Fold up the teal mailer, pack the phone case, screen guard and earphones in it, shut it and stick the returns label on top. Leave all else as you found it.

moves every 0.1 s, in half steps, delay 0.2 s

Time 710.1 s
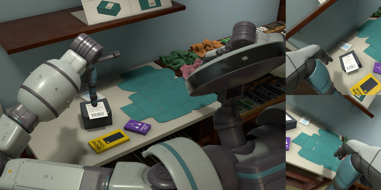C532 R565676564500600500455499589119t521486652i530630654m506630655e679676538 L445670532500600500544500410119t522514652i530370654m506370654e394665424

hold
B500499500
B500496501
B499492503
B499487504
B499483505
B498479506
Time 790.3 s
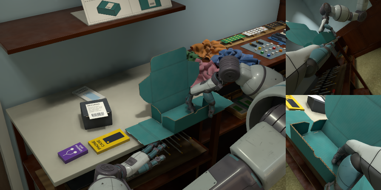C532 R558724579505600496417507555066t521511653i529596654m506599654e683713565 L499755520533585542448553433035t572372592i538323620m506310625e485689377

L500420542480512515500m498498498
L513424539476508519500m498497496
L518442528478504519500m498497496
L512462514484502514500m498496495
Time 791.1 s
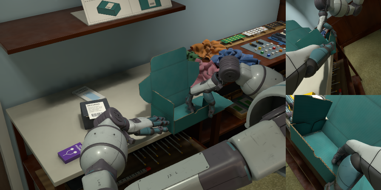C532 R558724579505600496417507555066t521511653i529596654m506599654e683713565 L496729529515598516433522430035t572372592i538323620m505310625e472673392

L418460463482508517500e484456502
L417446469479510521500m501500499e484460516
L422436476477512523500m501501502e484466528
L425430484475514526500m501502503
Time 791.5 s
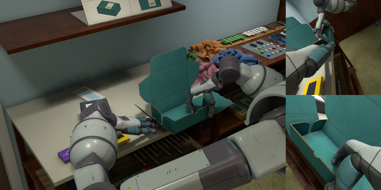C532 R558724579505600496417507555067t521511653i529596654m506599654e683713565 L480722520505600505427507432036t572372592i538323620m505308623e469665392

L446448489481510521500
L473476498489504510500
hold
hold
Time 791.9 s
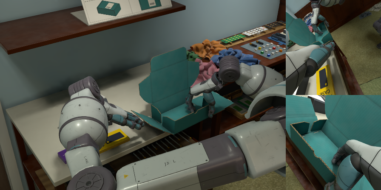C532 R558724579505600496417507555066t521511653i529596654m506599654e683713565 L466709516489599492423486438035t572372592i538323620m506310626e467660398

hold
hold
hold
L499502504
hold
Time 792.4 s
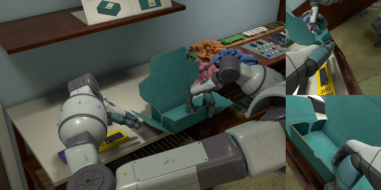C532 R558724579505600496417507555067t521511653i529596654m506599654e683713565 L466709516489599491423486438035t572372592i538323620m506310626e467660399

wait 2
Lt506503502i499503503m500503503
Lt524526516i493514514m499533524
Lt525561539i488530525m499590525
Lt497595555i488541528m501624484
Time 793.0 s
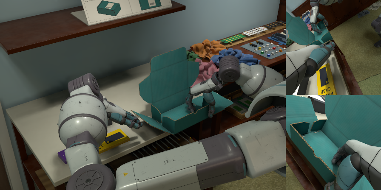C532 R558724579505600496417507555067t521511653i529596654m506599654e683713565 L466709516489599491423486438035t575374593i537324621m506312628e467660399

Lt443611548i490530518m503599446
Lt430583528i495521510m502548446
Lt444551505m501510474
Lt475523496m501502492
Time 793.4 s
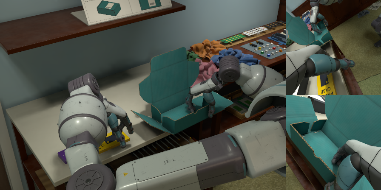C532 R558724579505600496417507555067t521511653i529596654m506599654e683713565 L466709516489599491423486438055t564479654i523364650m507442610e467660399

Lt489509497i500503501m501500495
L511502523503502495500
L529502552509504489500t497498500i500501500m500500498
L542500571512504484500i500502501
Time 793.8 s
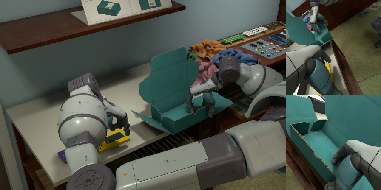C532 R558724579505600496417507555067t521511653i529596654m506599654e683713565 L466709516489599491423486438083t525512653i522371653m508446595e467660399

L544498573512504484500t499496501i499505501
L545492560512504486500e502518540
L543488547511502488500t500497501i500504501
L541484537509500489500i500502501
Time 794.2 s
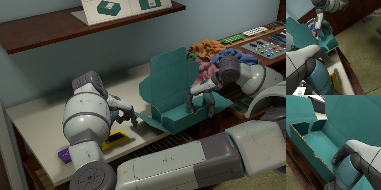C532 R558724579505600496417507555066t521511653i529596654m506599654e683713565 L476708531500600500420500440078t521509653i521375654m509446593e467667410

L543486534509500489500t500492502i500508502m500500498
L543486534509500489500t500482503i501518503m500501496
L541488533507500489500t501469502i502531502
L541490533507500489500t501472501i502526501m500500496
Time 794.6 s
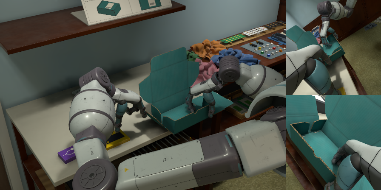C532 R558724579505600496417507555067t521511653i529596654m506599654e683713565 L486705539508599506420510441070t522504654i521382656m509446592e468670414

L541494533509500489500t501474498i502524498m500500496e504512516
L541496533511500488500t499508497i498492496m500499504
L541498533509500489500t499509498i498486497m500500503
L539502533509500489500t499496498i499500497m500499504
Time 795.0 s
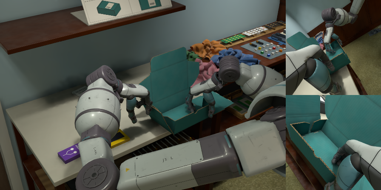C532 R558724579505600496417507555067t521511653i529596654m506599654e683713565 L496702546516598512421520442020t522471655i524415657m509446587e469673418

L535502532507500491500t500495499i499504498m500500502
L534508528507500491500t500503499i499497499
L532512526507500491500t500507500
L532514526507500491500t500504500i498493500
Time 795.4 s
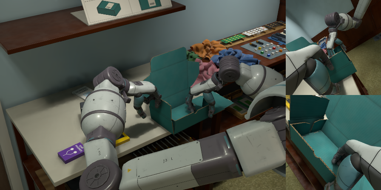C532 R558724579505600496417507555067t521511653i529596654m506599654e683713565 L504702552523596517423529443025t522474653i522410653m509446592e471678422

L530514526507500491500t500502500i499496500e508518513
L528518524507500491500t500504500i499492501
L527520522507500491500t499500500i499494501
L525522523507500489500t500501500i499492501
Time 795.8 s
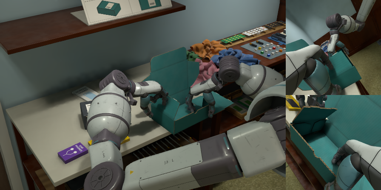C532 R558724579505600496417507555067t521511653i529596654m506599654e683713565 L511704557530593522425537445034t521481653i522405653m509446593e473682425

L521524519507500489500t500499500
L518524516507500493500t500499500i500499501
L516524514503498495500t501491499i502510500m500500499
L512522511t501482497i503520498m500500496
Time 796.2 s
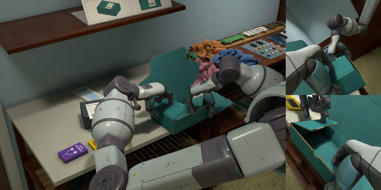C532 R558724579505600496417507555067t521511653i529596654m506599654e683713565 L517708561537589527428545447039t521482653i520398654m509446593e476688426

L507518509500500502500t502470494i504531495
L503514508495500509500t501476495i503525495m500500496
L507514507488500516500t501484497i502511498m500500496
L512516511483500523500t500492499i499497501m500500496
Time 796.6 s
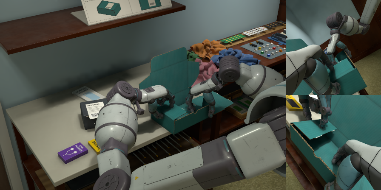C532 R558724579505600496417507555067t521511653i529596654m506599654e683713565 L519711563536589528428546447018t522471652i523419652m509446589e477689427

L514518512480502527500t500498500i499491502m500500496e485460538
L514524512476502530500t499503501i498488503m500500496
L512530511476500530500t500501500i499492501m500499497
L507532507478500529500i500498500m500499500
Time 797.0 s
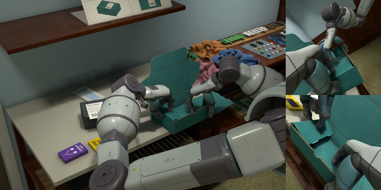C532 R558724579505600496417507556067t521511653i529596654m506600654e683713565 L519713563520597515422525443018t522470652i523417653m509446584e474681434

L503530506478500529500t501491499i501508499m500500502
L503528506476500532500m500500503
L503526504476500532500m500500503
L503522504478500529500t500491499i500504500m500500502
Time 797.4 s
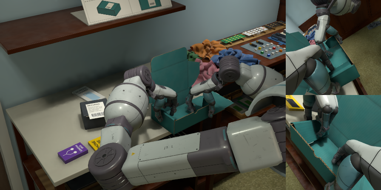C532 R558724579505600496417507555067t521511653i529596654m506600654e683713565 L520719563502600501420502441022t522472652i523413654m509445583e474678442

L501516504483500525500t500490499i500504500
L498510502488500516500t501490498i501505499
L496508501493500507500t501488498i501507499
L496506501497500505500t501487498i501507499
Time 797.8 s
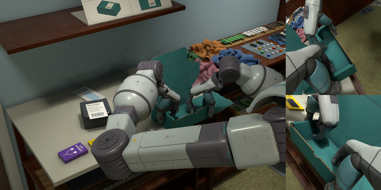C532 R558724579505600496417507555067t521511653i529596654m506599654e683713565 L519723563479597485422475443014t522467653i523420653m509446586e475673453

L496504501t501488498i501507498
L498502500498500502500t501487498i501508498m500500499
L498504500t501486497i501510498
L498504500498500500500i501510497
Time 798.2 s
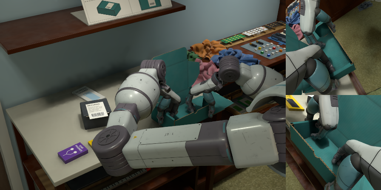C532 R558724579505600496417507555067t521511653i529596654m506599654e683713565 L518723562476596483423471443007t522462652i524424653m509446586e475672454

L496504499498500500500t501485496i502511497
Lt501483495i502512496m500500499
L498504500
L500504502498500500500t502483495i502510497
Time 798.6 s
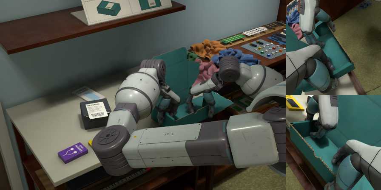C532 R558724579505600496417507555067t521511653i529596654m506599654e683713565 L517723562476595482423470443002t522459652i524427652m509446585e475672454

Lt502483495i501509497m500500499e498492502
Lt502482494i501511496
L500504502500500500500t503480494i502512496m500500499
Lt503479493i502513495m500500499
